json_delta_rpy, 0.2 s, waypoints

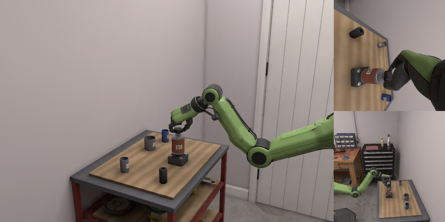R 696 -228 161, 29 -48 -82, 86 51 0, 21, tips 14 21 124, 14 71 125, 6 45 63, -10 43 55. Base. Camera 362 970 647, 29 -91 -31, -95 -30 -1

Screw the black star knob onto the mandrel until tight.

{"arm": {"position": {"x": 0.6, "y": -1.8, "z": 0.1}, "rotation": {"roll": 10.9, "pitch": 6.8, "yaw": -12.0}, "grip": 0.07, "thumb": {"thumb_x": 0.9, "thumb_y": 12.9, "thumb_z": -2.7}, "index": {"index_x": 1.9, "index_y": -13.0, "index_z": -2.9}, "middle": {"middle_x": 0.0, "middle_y": -0.4, "middle_z": 0.0}, "ring": {"ring_x": 0.0, "ring_y": 0.0, "ring_z": -0.1}}}
